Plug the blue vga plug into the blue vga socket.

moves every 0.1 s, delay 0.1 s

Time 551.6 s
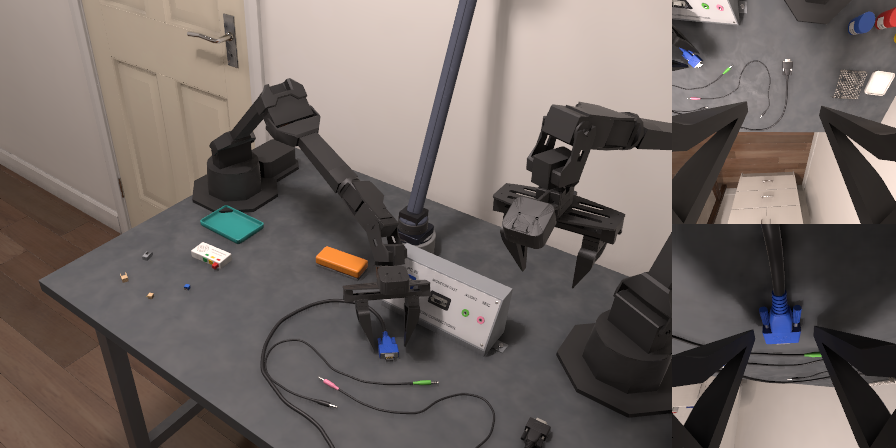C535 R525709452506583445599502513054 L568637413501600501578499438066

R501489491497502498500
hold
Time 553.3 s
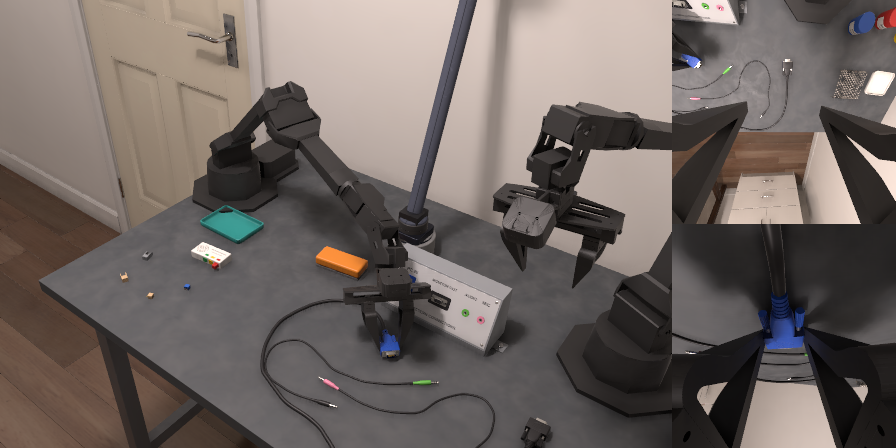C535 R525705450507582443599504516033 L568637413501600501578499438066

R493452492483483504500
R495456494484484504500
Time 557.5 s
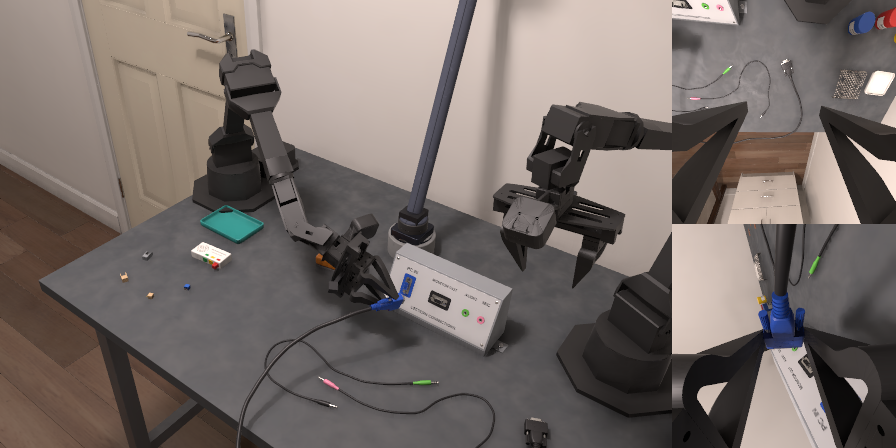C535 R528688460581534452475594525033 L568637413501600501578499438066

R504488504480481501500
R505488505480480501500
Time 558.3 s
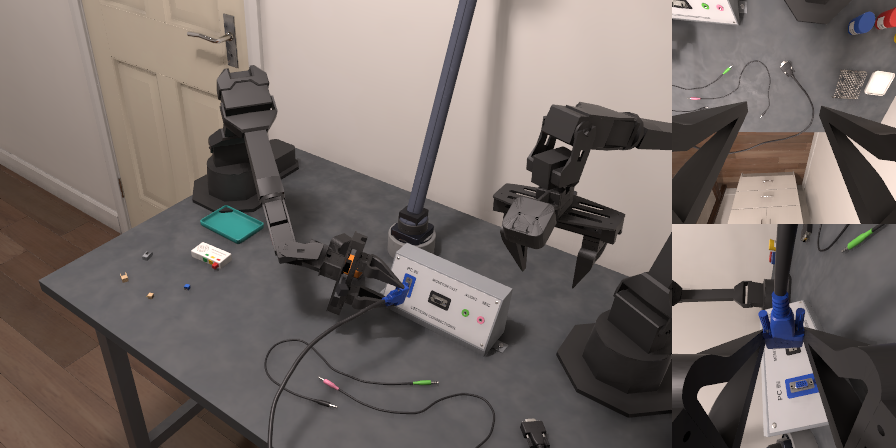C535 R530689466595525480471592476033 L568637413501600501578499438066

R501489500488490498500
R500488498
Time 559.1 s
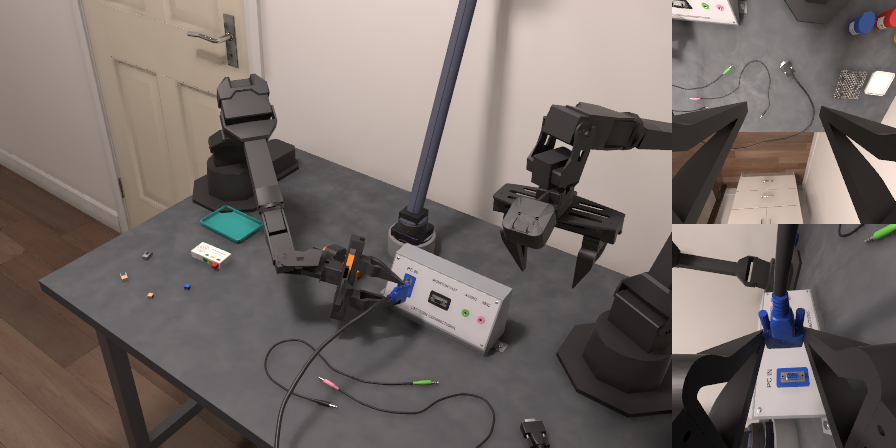C535 R531690468597523489474590464033 L568637413501600501578499438066

hold
hold
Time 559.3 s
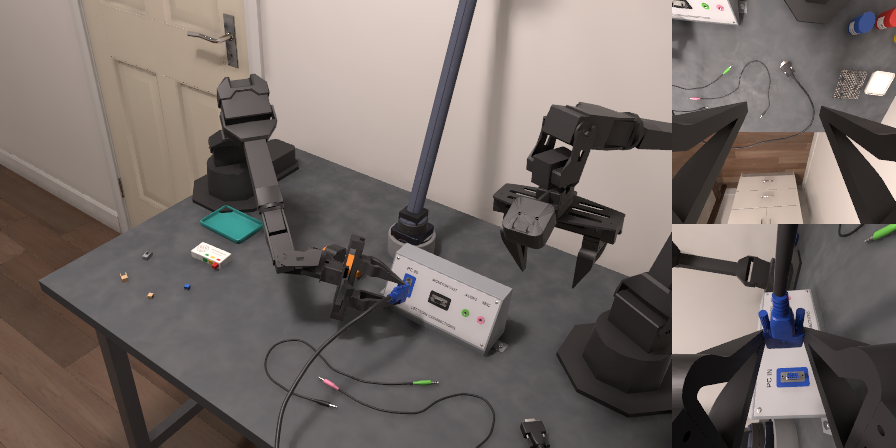C535 R531690468597523489474590464033 L568637413501600501578499438066

hold
hold
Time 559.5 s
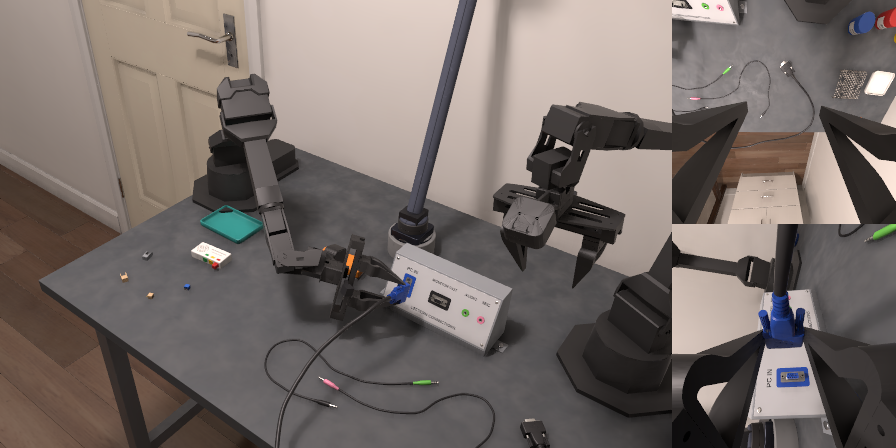C535 R531690468597523489474590464033 L568637413501600501578499438066

R500486502
R501487510495500499500
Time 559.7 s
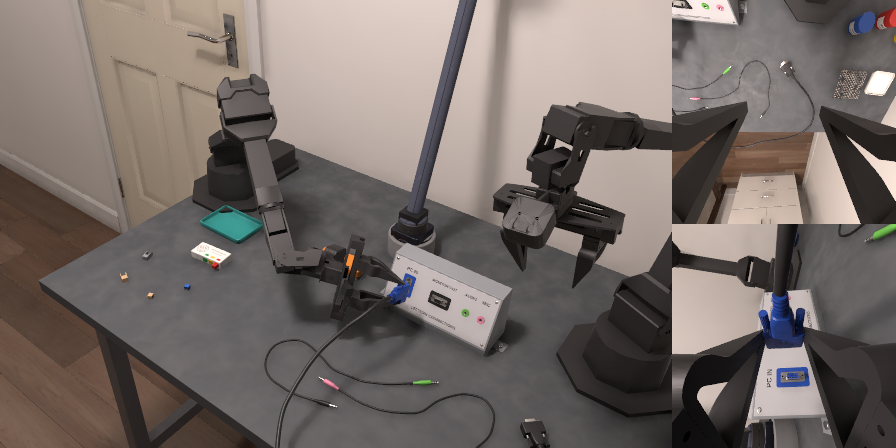C535 R531690468597523489474590464033 L568637413501600501578499438066

R501491520
R502489526
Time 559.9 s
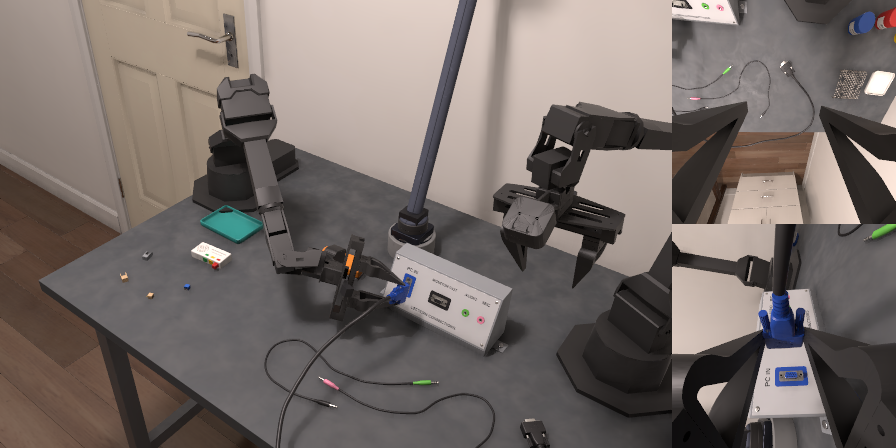C535 R531692469597524489474590464033 L568637413501600501578499438066

R505486525
R507485520496500497500
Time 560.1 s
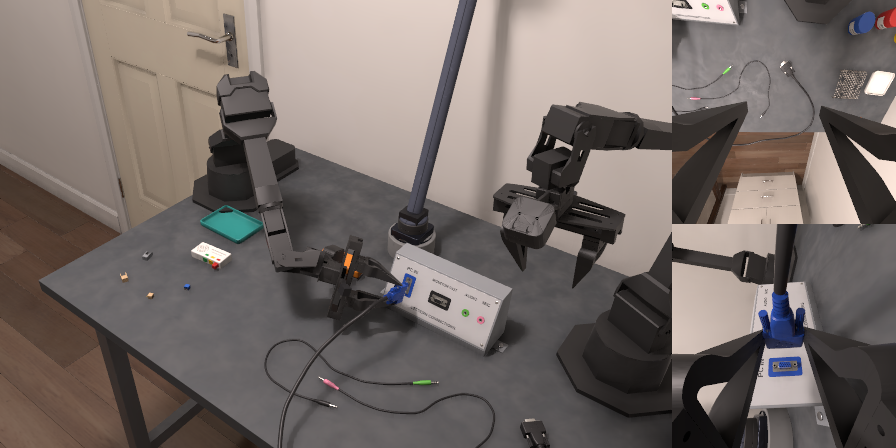C535 R530694474596524488473589464033 L568637413501600501578499438066

R506483512
hold
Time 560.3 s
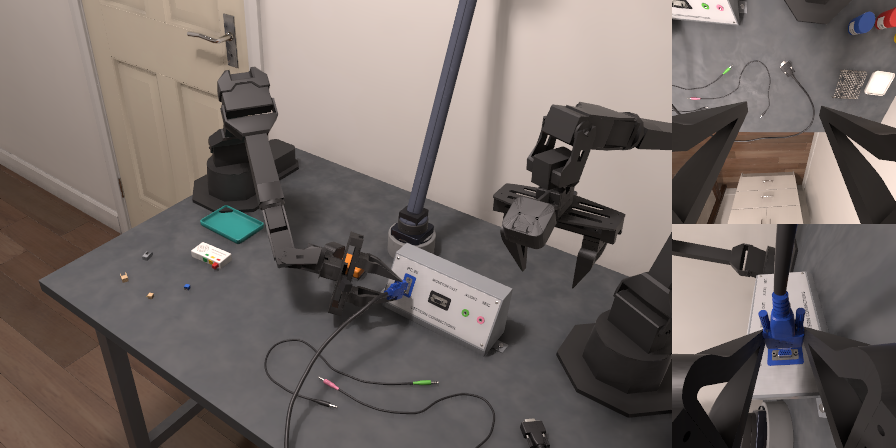C535 R531695477596524489473589464033 L568637413501600501578499438066

hold
hold
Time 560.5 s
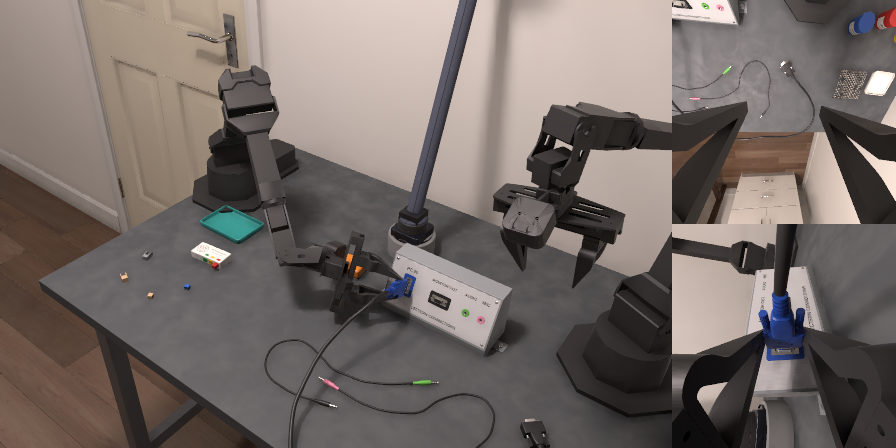C535 R531695478596524488473589464033 L568637413501600501578499438066

hold
hold
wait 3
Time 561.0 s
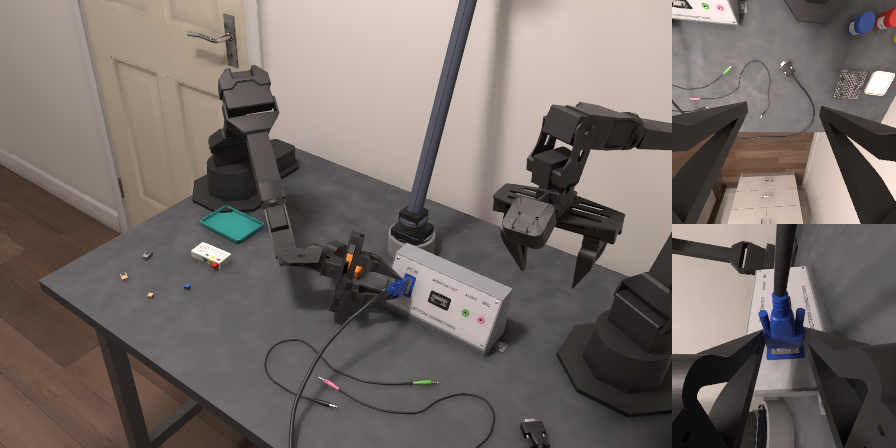C535 R531695478596524488473590464033 L568637413501600501578499438066

hold
R504481499495499498500
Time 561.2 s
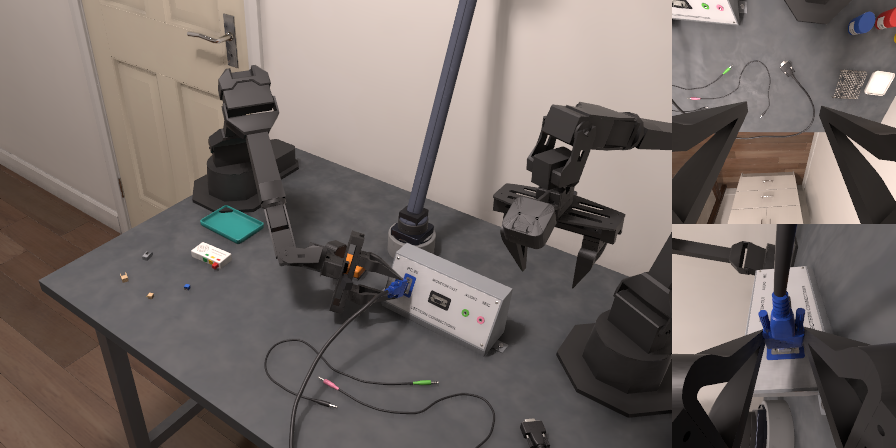C535 R531695478596524488473590464033 L568637413501600501578499438066

R505482499494499498500
R506483500
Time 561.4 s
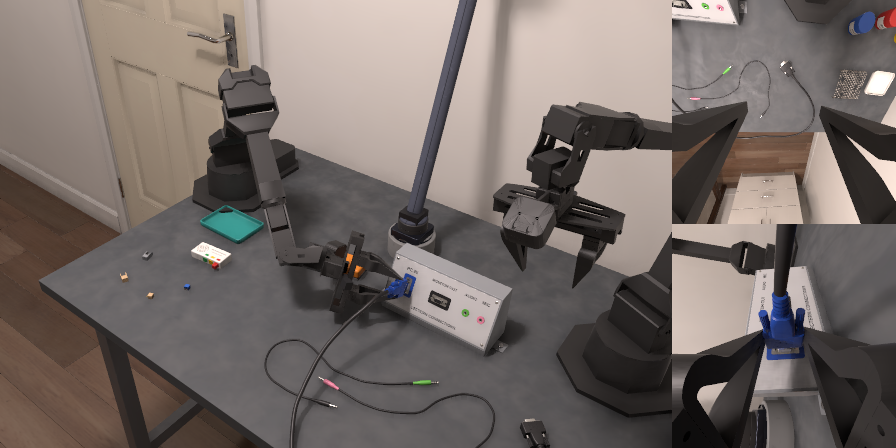C535 R531695478596524488473589464033 L568637413501600501578499438066

R507484500
R507485501495499499500
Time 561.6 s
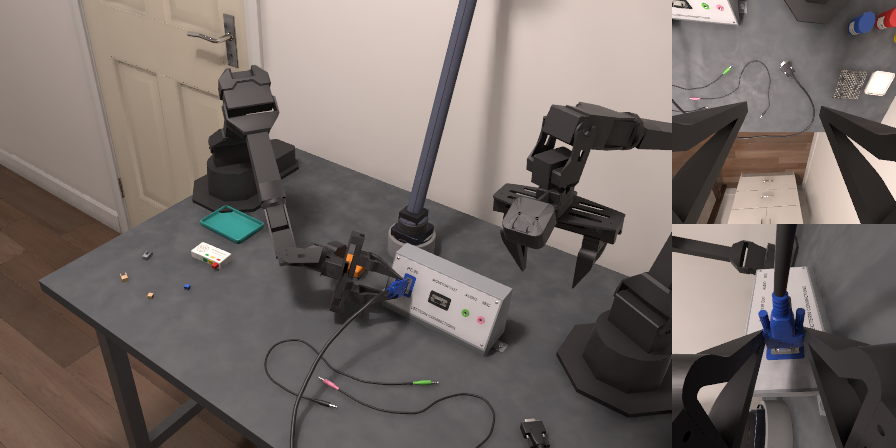C535 R531695478596524488473589462033 L568637413501600501578499438066

R507485502496498499500
R507486502
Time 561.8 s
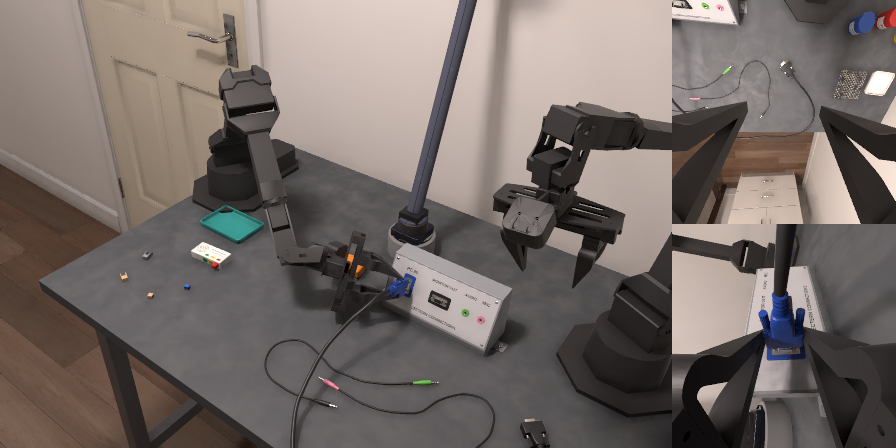C535 R532695478596524488473589462033 L568637413501600501578499438066

R506485502496498499500
hold
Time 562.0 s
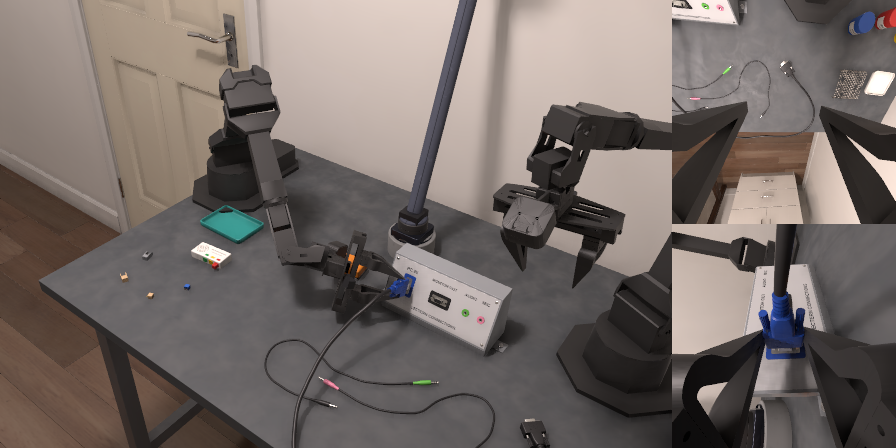C535 R532696479596524489473588462033 L568637413501600501578499438066

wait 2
R513490511498496499500
R521495521499493499500
R528500532500490500500
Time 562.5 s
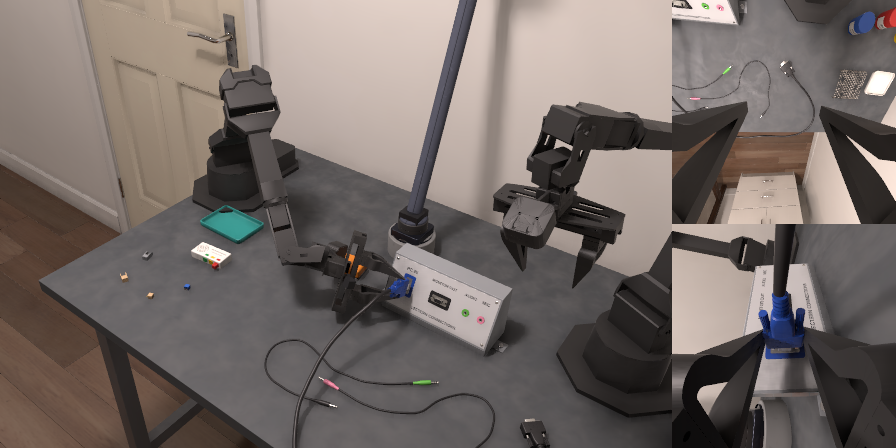C535 R532696479596525489473588462033 L568637413501600501578499438066

R535504542501488501500
R541508553501485502500
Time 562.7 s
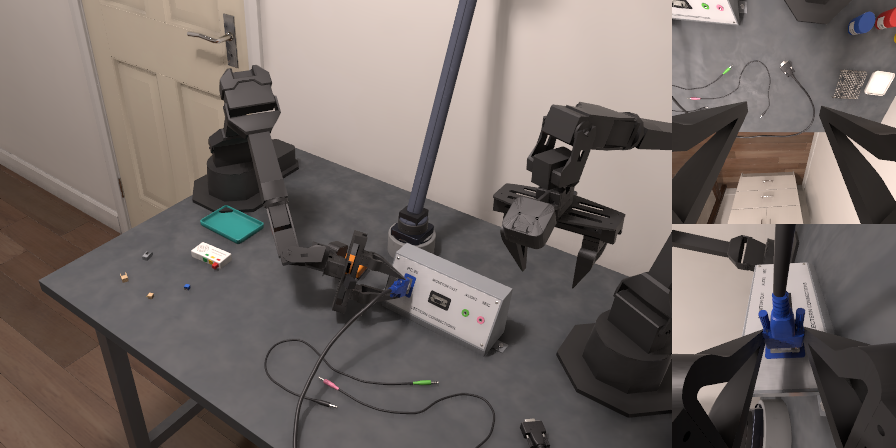C535 R532696479596525489473588462033 L568637413501600501578499438066

R547512563502482503500
R548513565
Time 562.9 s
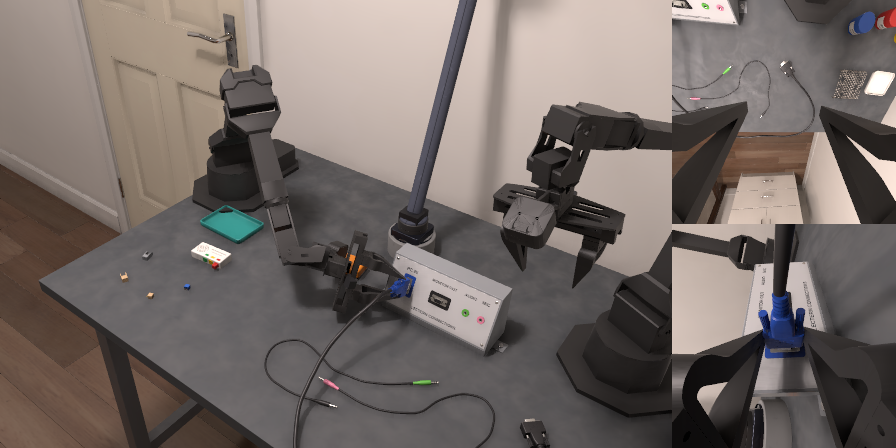C535 R533696479596525489473589462033 L568637413501600501578499438066

R547513565
R547513565502481503500
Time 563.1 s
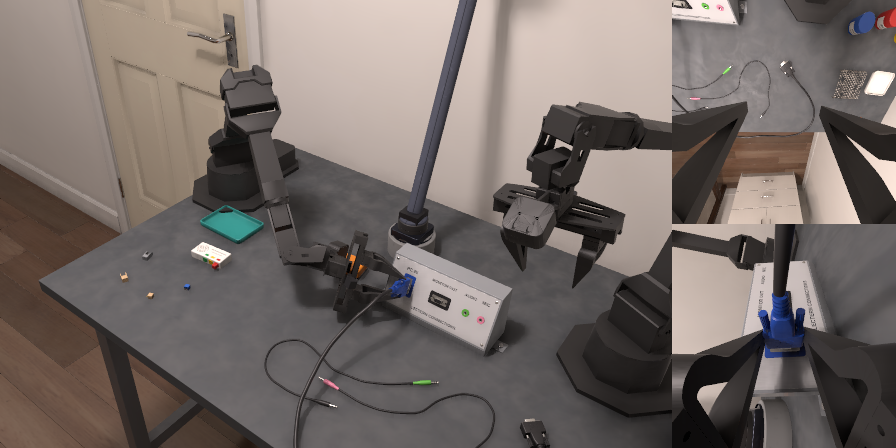C535 R533696479596525489473589462033 L568637413501600501578499438066

R546513565501480503500
R546514565501479502500
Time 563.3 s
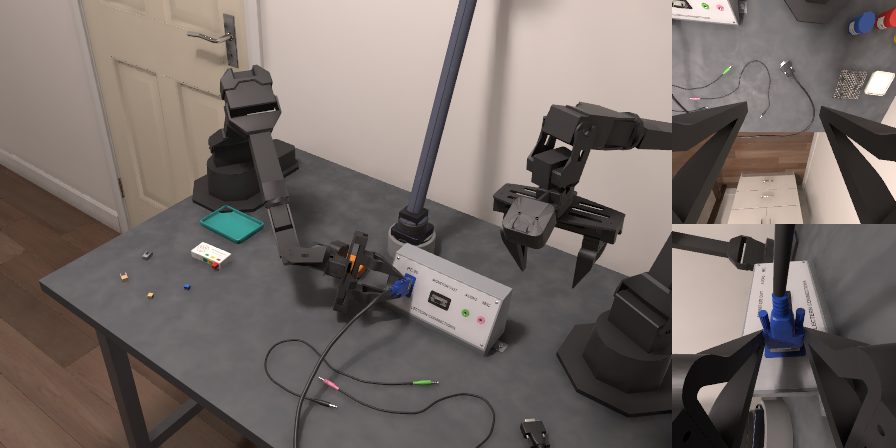C535 R533696479596525489473589463033 L568637413501600501578499438066

R546514565502478501500
R546514565502477501500
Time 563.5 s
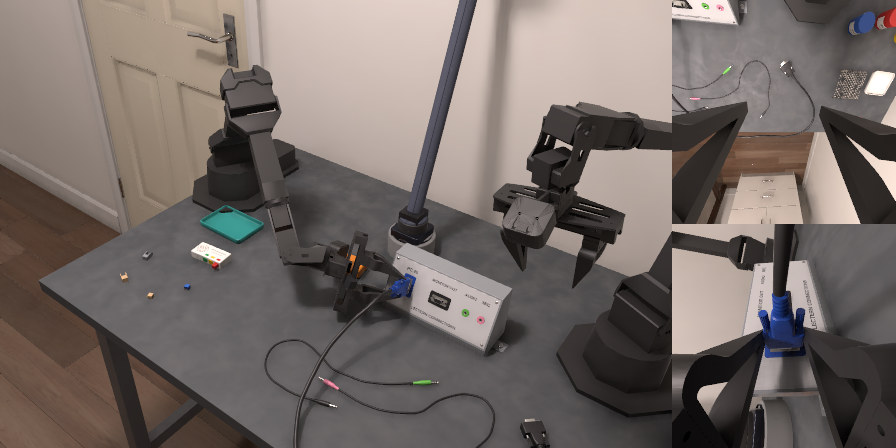C535 R533696480597524490474589463033 L568637413501600501578499438066

R544513563501478501500
hold
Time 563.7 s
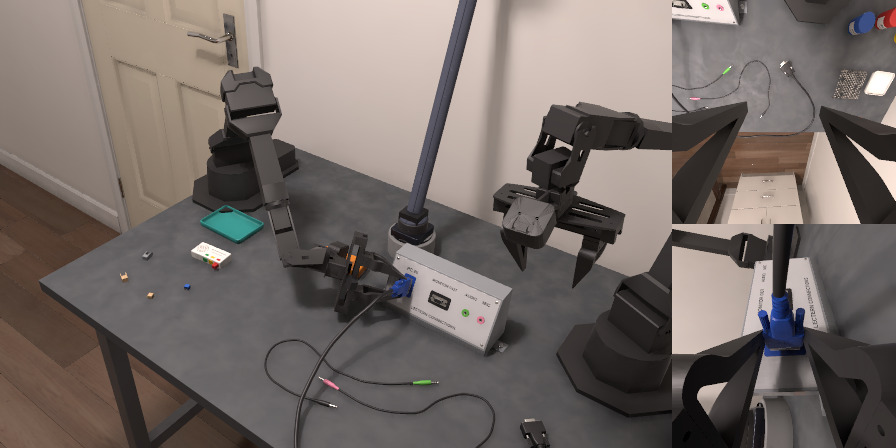C535 R533697480597523491476590463033 L568637413501600501578499438066

hold
R545512563
R545511563500481504500
